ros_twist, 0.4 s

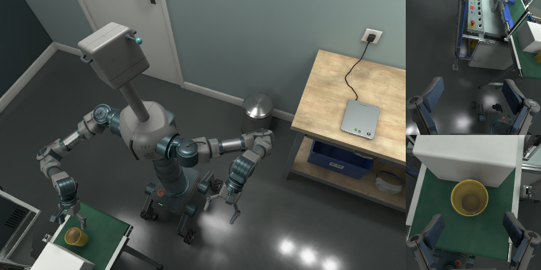R 527 -99 122, 53 14 -83, 26 -97 1, 96. L 232 486 294, 78 -10 -62, 4 -98 21, 96. Base. Camera 471 659 1424, -40 -30 -86, -47 88 -9

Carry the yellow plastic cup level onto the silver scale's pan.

right_twist: {linear: {x: 0.029, y: 0.019, z: -0.047}, angular: {x: 0.00, y: 0.00, z: 0.00}}
right_gripper: {position: 0.096}
left_twist: {linear: {x: 0.000, y: 0.000, z: 0.000}, angular: {x: 0.00, y: 0.00, z: 0.00}}
left_gripper: {position: 0.096}
cmd_vel: {linear: {x: 0.000, y: 0.000}, angular: {z: 0.000}}
